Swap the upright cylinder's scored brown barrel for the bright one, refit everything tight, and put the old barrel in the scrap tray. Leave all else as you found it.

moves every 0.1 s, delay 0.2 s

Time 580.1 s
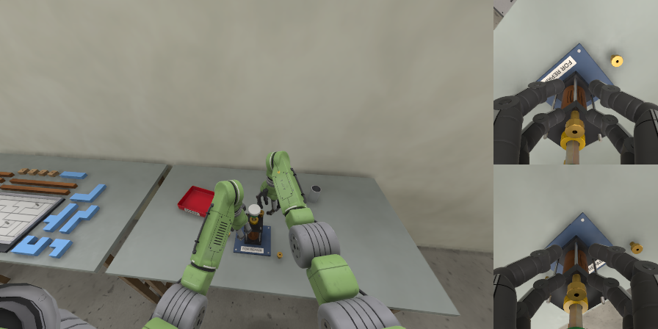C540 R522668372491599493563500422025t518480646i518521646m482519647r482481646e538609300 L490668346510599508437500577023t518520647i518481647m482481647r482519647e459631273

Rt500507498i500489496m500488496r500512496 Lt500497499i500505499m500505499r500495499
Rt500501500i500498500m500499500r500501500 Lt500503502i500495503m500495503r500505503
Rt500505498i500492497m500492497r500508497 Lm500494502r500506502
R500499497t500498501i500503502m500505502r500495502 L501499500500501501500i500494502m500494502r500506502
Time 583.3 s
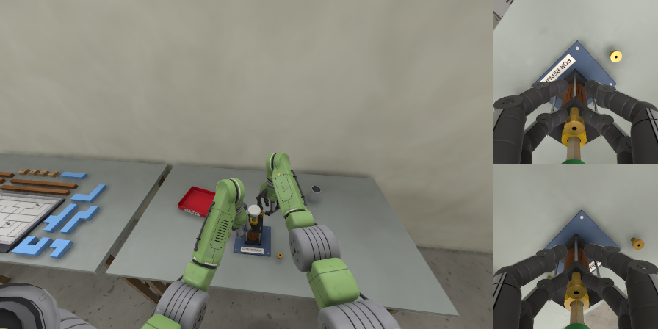C540 R522668369491599494563501422016t518484647i518516646m482513646r482478648e538611296 L491668350509599507437501578017t518516646i518484646m482476648r482514646e460631276

R483503485r500514498 L512500511m500516498
R483502504m500502500r500517497 L516500494m500519497
R487500519r500513497 L512500479m500513496
R494499526t499497501r500506499 L505499472m500506498
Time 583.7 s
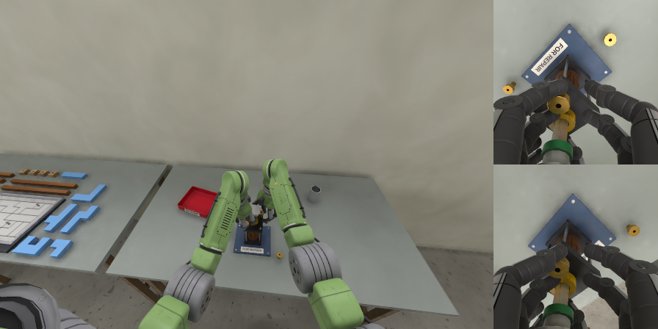C540 R515668365491599493563501422014t519486646i518516646m482516647r482481647e536614293 L497668354509599507437500578015t518516646i518485646m482483647r482516647e464629281

R503498528r500502499 L496500469m500499500
R511497526r500499500 L491501471
R518498510m500487498 L486502488m500497501r500488498
R520500492m500481498 L483501507r500484497
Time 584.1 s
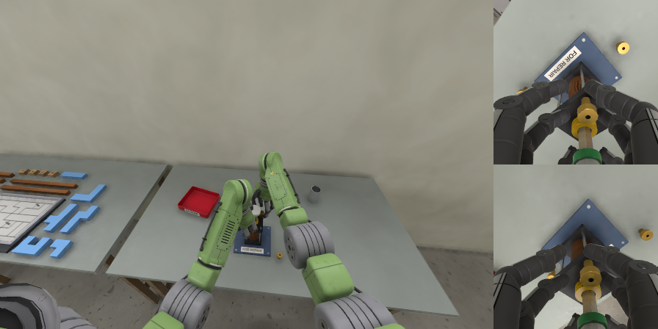C540 R517668375491599492563499422017t518483647i518516646m482536649r482485646e536605304 L495667344509599509437499577017t518516646i518484646m482485646r482534650e461632272

R515500490m500485497 L487500511r500486496
R506499495 Lr500494498
Rm500497499 Lr500499500
hold
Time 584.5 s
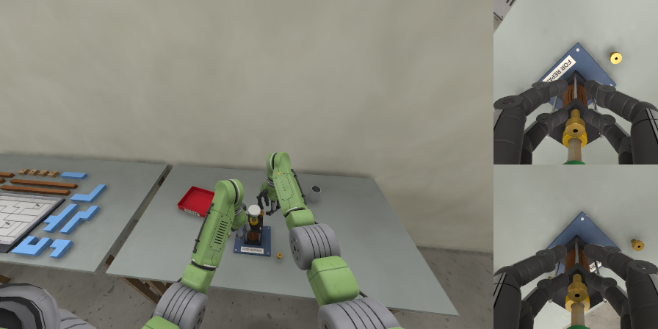C540 R522668372490599493563501422017t518483647i518516646m482516646r482484646e538609300 L490668346509599508437500578017t518516646i518484646m482484647r482515646e459632273

Rm500501500
hold
R500500493 L501500505
R499499484 L502499514
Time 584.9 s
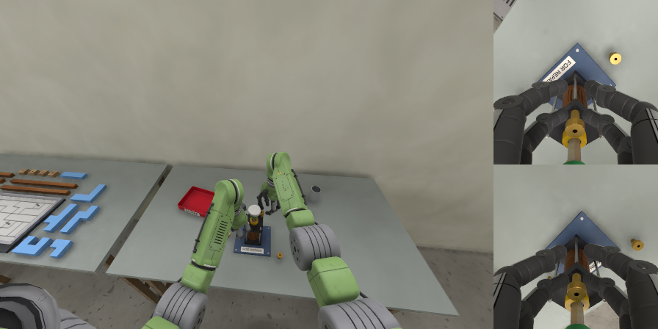C540 R522668372490599493563500422017t518483647i518516646m482516646r482484646e539609300 L490668347509599508437500578017t518516646i518484646m482484647r482516647e460632273

R497499476 L504498522
R492500470 L507497526
R486502478r500513498 L511499518m500513498
R481502498r500523496 L517500499
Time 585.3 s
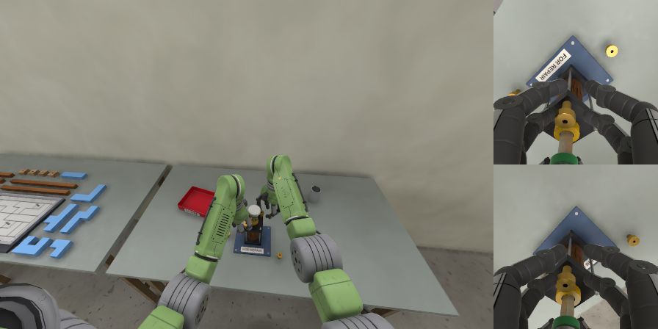C540 R520667364490599494562502422017t518483647i518516646m482516646r482464650e538614292 L492667354510599507438501578017t518516646i518484646m482466650r482516647e462629280

R483500510t500494500i500507501m500507501r500513496 L516500488t500507500i500493500m500512495r500507500
R490499508t500491500m500507500 L508498491m500501497
R499499503500505500500t500492500i500505500m500505500r500495500 L499498495500505500500m500495500
R504499501500515500500t500498500r500493501 L495499495500515500500
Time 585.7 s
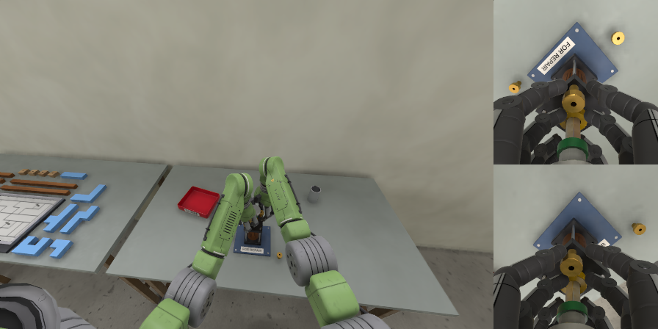C540 R514667366490599493562500422028t518478647i518522647m482522647r482484645e535612294 L498667352509599508438500578028t518522646i518478646m482481645r482522647e464630280

R508499500500523500500 L493499495500523500500
R510499500500527500500 L491499497500527500500
R509499499500527500500t500505500i500495500m500495500r500504500 L492499499500528500500t500496500i500504500m500505500r500495500
R507499498500526500500t500505500r500504500 L493500500500526500500m500505500
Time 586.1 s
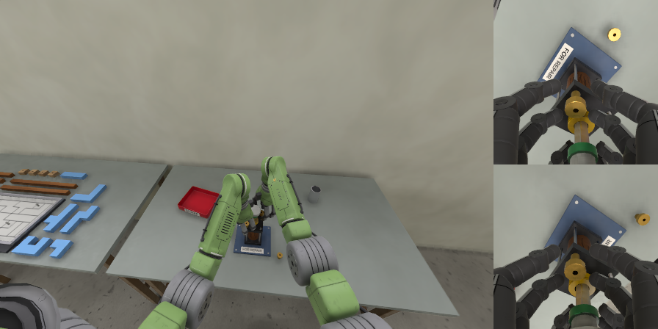C540 R517667367489599496537500407030t518477647i518523646m482523647r482478646e537615294 L495667352511599505463500593030t518523646i518477646m482478646r482523647e462628279

R505500497500520500500t500505500i500495500m500495500r500504500 L495500501500520500500t500496500i500504500m500505500r500495500
R503500498500511500500t500505500i500495500m500495500r500499500 L498499500500511500500t500496500i500504500m500505500r500499500
R501500500500492500500t500502499i500496499m500496499r500504499 L500499497500492500500t500496500i500504500m500500499
R499499504500468500500t500504498i500493497m500491497r500509497e500496506 L501500493500467500500t500501500i500501500m500502499r500498499e500505491
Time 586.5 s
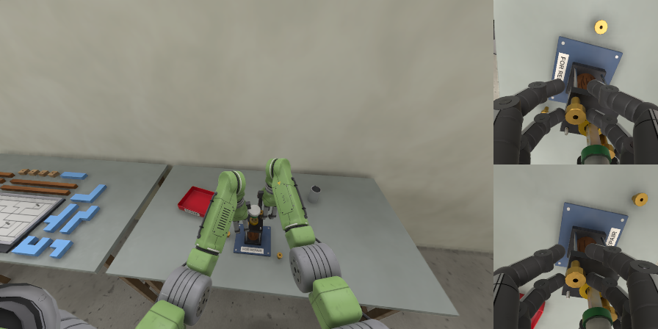C540 R519667366488599499510500401016t518484647i518516647m482518647r482480647e538618291 L493667352512599501490500600019t518517646i518482646m482482647r482520647e462626281

R497499507500452500500t500506497i500490496m500487495r500514496 L502500492500452500500t500498499i500504499m500507498r500492498
R495499507500446500500i500492496m500488495r500513495 L504499492500447500500t500494498i500509497m500512497r500487496
R494499506500446500500i500495498 L506499493500446500500t500492497i500511496m500514495r500485495
R492499504501446500500 L507500493500446500500
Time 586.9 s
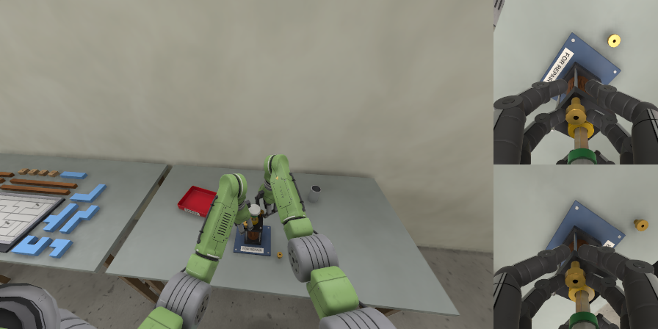C540 R518667369490599492564500423002t518489644i518507643m482517646r482482646e537611298 L494666350509599508436500577012t518515645i518487645m482482647r482518647e462629276

R493499502501459500500t500499500i500501501m500490496r500510497 L506499495500459500500t500499499i500502498m500513495r500488495
R497499500501481500500t500494502i500508503m500496498r500504499 L503499497500480500500t500506502i500494502m500505498r500495498
R501499498501507500500t500489503i500514504m500503500r500497501 L499499499500507500500t500511503i500486504m500497500r500502500
R505499496500532500500t500489503i500515504m500505501r500495501 L495499501500532500500t500512503i500485504m500495500r500505500
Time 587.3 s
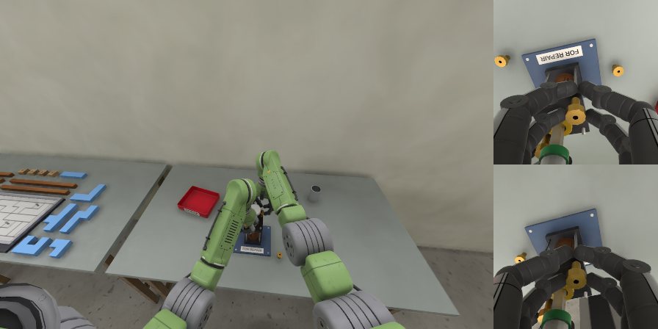C540 R515667370496599488595500470004t518488644i518508643m482518646r482482646e533605301 L496667348503599512404500530003t518511644i518492643m482482647r482518646e463632275

R507499494500547500500t500493501i500510502m500505501r500495501 L493500503500547500500m500495500r500505500
R507499493500552500500m500503500 L493499505500552500500
R506499491500553500500t500505500i500495500m500495500r500505500 L495499506500553500500t500495500i500505500m500505500r500495500
R504500491500553500500t500505500i500495500 L497499507500553500500i500505500m500505500r500495500
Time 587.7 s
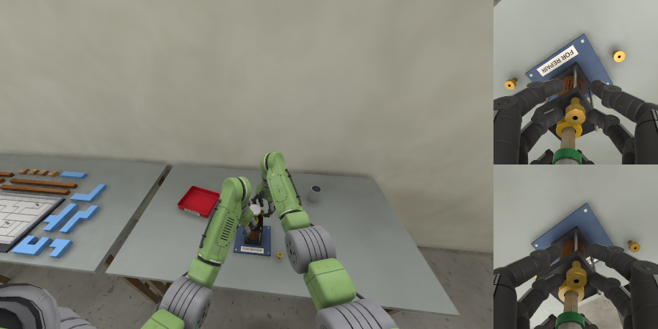C540 R518666369491599493562500422029t518477647i518522647m482523647r482477647e537612297 L494667350509599507438500578029t518523647i518478647m482477647r482523647e462629276

R503500492500542500500t500505500i500495500r500506500 L498499506500542500500t500494500i500505500m500505500r500495500
R502500495499521500500t500501500i500499500m500499500r500502500 L499499502501522500500t500496500i500504500m500505500r500495500
R500500499499495500500t500503499i500495498m500494498r500507498 L500499498501495500500t500497499i500504499m500505499r500495499
R499499504500468500500t500506497i500490496m500489496r500512495 L501499493500468500500t500495497i500508496m500510496r500490496
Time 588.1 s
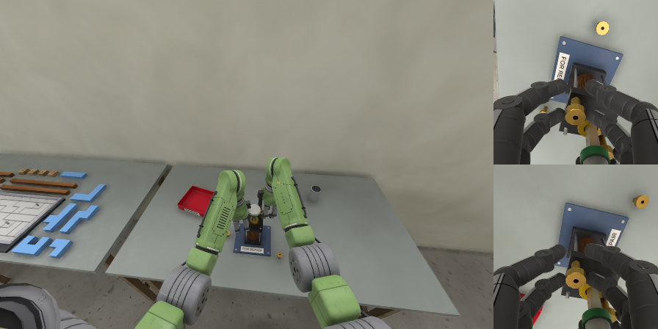C540 R519666366488599499509500400018t518483647i518517647m482519647r482481647e538619292 L493667352512599501491500600016t518516647i518484647m482481647r482519647e462625281

R497499506500452500500t500508497i500488495m500486495r500514494 L503500491500451500500t500493496i500511495m500514494r500486494
R495499506500446500500m500487495 L505500491500446500500t500495498
R494499505501446500500i500496499 L506499492500446500500i500504499r500487495
R493499504501446500500i500499500r500513495 L507499493500447500500
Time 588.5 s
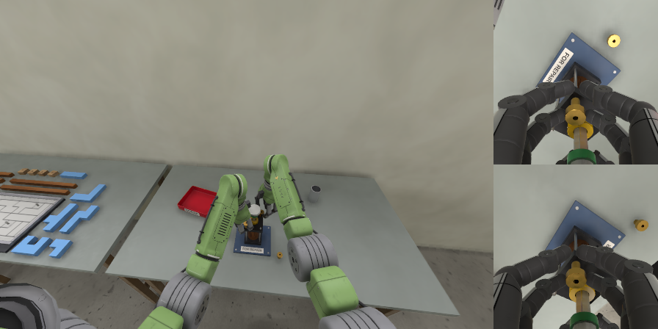C540 R518667369491599492564500423000t518490644i518506642m482518646r482482646e536611298 L494667349509599508436500577000t518509643i518494642m482482646r482518646e462630276

R494498502500459500500t500499500i500501501m500489496r500512496 L506499495500459500500t500501500i500499501m500511496r500489496
R497499500500481500500t500494501i500508502m500495498r500505498 L503499497500480500500t500506501i500493502m500505498r500495498
R501499498501507500500t500489503i500515504m500503500r500497500 L499499499500507500500t500512503i500486504m500497500r500502500
R505498496501532500500t500488502i500516503m500505500r500495500 L495499501500532500500t500512502i500485503m500495500r500505500
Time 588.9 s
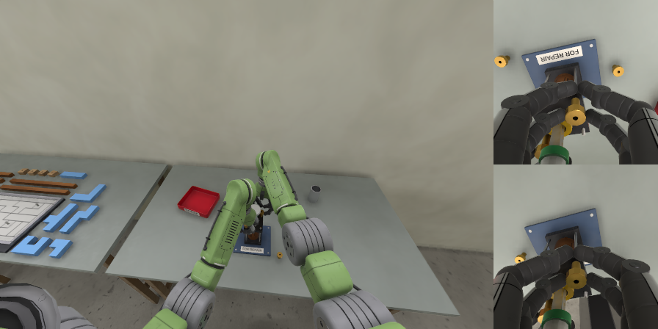C540 R515667370497599488595500470003t518489644i518507643m482518646r482482646e533605302 L496667348503599512404499530003t518511644i518492643m482482646r482518646e464632275

R507499494500547500500i500511502m500504500r500494500 L493499503500547500500t500508502i500489502m500495500r500505500
R507500493500552500500t500497501i500505501r500496501 L494499505500552500500
R506500492500553500500t500503500i500496500m500496500r500504500 L495499507500553500500t500496500i500504500m500505500r500496500
R505499491500553500500t500504500i500496500r500505500 L496499507500553500500i500504500m500505500r500495500
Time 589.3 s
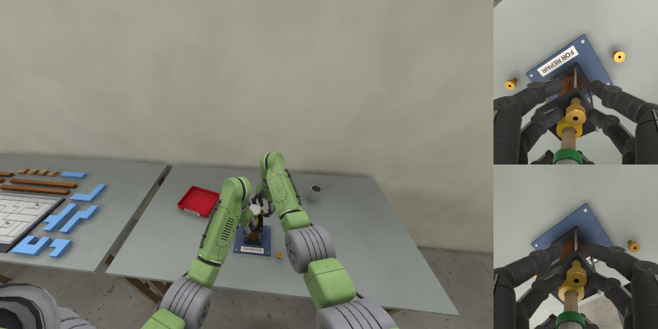C540 R518667369490599494554500416029t518477646i518522646m482523647r482477647e537612298 L494667350510599507446500584029t518523647i518478646m482477647r482523646e462630277

R503499492500541500500t500505500i500496500m500495500r500505500 L497499505500541500500t500495500i500505500m500505500
R501500495500521500500t500504500i500496500m500495500r500505500e501507496 L499499502501522500500t500495500i500504500m500499500r500495500e500490506
R499500499500495500500t500504500i500496500m500499500r500500499 L500499498501495500500t500499499i500502499m500504499r500496499
R498499504500468500500t500501499i500497499m500496498r500505498 L501499493500468500500t500497498i500506497m500509497r500492497
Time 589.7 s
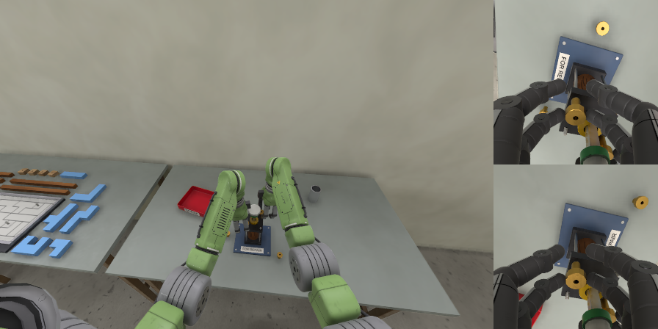C540 R519667366488599499509500400019t518483646i518518646m482519647r482481647e538619292 L493667352512599501491500600018t518517647i518483646m482481647r482519647e461625280

R497500506500452500500t500504498i500493497m500490496r500510496 L503500491500452500500t500494497i500510496m500514495r500487495
R495499506500447500500t500506497i500490496m500486495r500514495 L505500491500447500500i500509497m500513495r500487495
R494499505500446500500 L506499492500446500500
R493499504500446500500 L507499493500446500500
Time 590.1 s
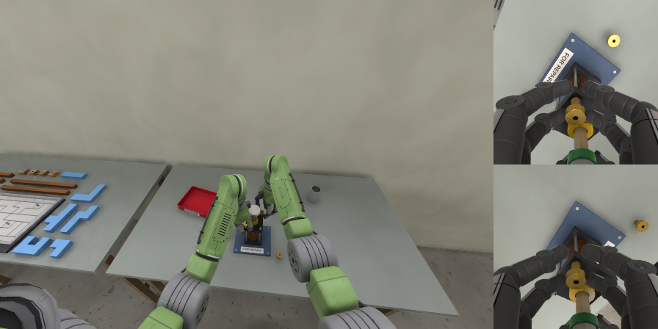C540 R518667369491599492564500423007t518488644i518510644m482518646r482482646e536612298 L494667349509599508436500577003t518511644i518492643m482483646r482518646e462630276

R494498502501459500500t500499500i500500499m500489496r500512496 L506499495500458500500t500501500i500499500m500511496r500489496
R497498500501481500500t500494502i500507502m500495498r500505498 Lt500506502i500493502m500504498r500495498
R501499498500507500500t500489503i500514504m500503500r500498500 L499499499500507500500t500511503i500486504m500497500r500502500
R505499496500532500500t500489503i500515504m500505500r500495501 L495499501500532500500t500511503i500485504m500495501r500505501
